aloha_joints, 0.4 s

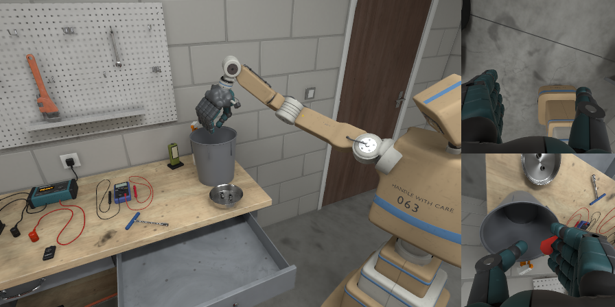R joints 47 100 58 67 -111 -31, 394 -797 461, 21 -28 -94, 98 2 21, 45, tips 0 -36 180, 43 35 184, 14 35 184, -14 35 184, -43 35 184. L joints 54 16 66 18 -117 100, 649 241 59, -5 0 -100, 0 -100 0, 156, tips 0 97 180, 43 -93 183, 14 -93 183, -14 -93 183, -43 -93 183. Torso joints 365. Camera 1025 101 871, -56 -69 -46, -77 64 -3
[0.948, 0.281, 1.149, 0.322, -2.035, 1.745, 1.00, 0.000, 0.097, 0.180, 0.043, -0.093, 0.183, 0.014, -0.093, 0.183, -0.014, -0.093, 0.183, -0.043, -0.093, 0.183, 0.815, 1.742, 1.007, 1.170, -1.944, -0.544, 0.29, 0.000, -0.036, 0.180, 0.043, 0.035, 0.184, 0.014, 0.035, 0.184, -0.014, 0.035, 0.184, -0.043, 0.035, 0.184, 0.365]

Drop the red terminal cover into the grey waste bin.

[0.947, 0.281, 1.150, 0.322, -2.036, 1.746, 1.00, 0.000, 0.097, 0.180, 0.043, -0.093, 0.183, 0.014, -0.093, 0.183, -0.014, -0.093, 0.183, -0.043, -0.093, 0.183, 0.815, 1.777, 0.906, 1.224, -1.907, -0.520, 0.50, 0.000, -0.054, 0.180, 0.043, 0.050, 0.184, 0.014, 0.056, 0.183, -0.014, 0.056, 0.183, -0.043, 0.050, 0.184, 0.365]
